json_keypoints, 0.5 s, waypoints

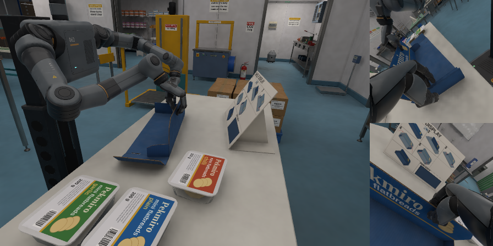R 574 -82 139, 1 0 -100, 100 -3 1, 0, tips 13 39 122, 24 54 124, 6 55 124, -13 55 121. L 485 215 79, 1 -1 -100, 0 100 -1, 25, tips 16 -25 123, 25 -68 124, 6 -66 124, -14 -68 121. Base. Camera 716 -944 476, -11 90 -42, 99 13 3
{"right": {"points": [572.0, -81.7, 259.1, 563.6, -81.6, 139.0, 583.6, -82.2, 139.3], "thumb": [13.4, 38.8, 122.4], "index": [24.1, 54.1, 124.4], "middle": [5.6, 55.0, 124.1], "ring": [-13.3, 55.5, 121.4]}, "left": {"points": [484.3, 215.9, 199.5, 485.2, 237.4, 79.3, 485.0, 192.6, 79.6], "thumb": [16.5, -25.4, 123.3], "index": [25.4, -67.5, 124.3], "middle": [5.6, -65.8, 124.0], "ring": [-14.4, -67.7, 121.0]}, "base": [0.0, 0.0, 0.000]}

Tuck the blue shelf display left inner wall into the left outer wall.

{"right": {"points": [573.3, -81.3, 258.8, 556.0, -80.9, 138.7, 591.1, -82.1, 138.8], "thumb": [15.2, 28.9, 122.4], "index": [25.3, 64.7, 124.4], "middle": [5.6, 64.7, 124.0], "ring": [-14.5, 65.4, 121.3]}, "left": {"points": [487.5, 206.1, 213.1, 487.5, 229.0, 93.1, 487.4, 183.2, 93.1], "thumb": [16.6, -25.0, 123.3], "index": [25.3, -67.7, 124.3], "middle": [5.6, -68.8, 125.2], "ring": [-14.5, -67.7, 121.6]}}
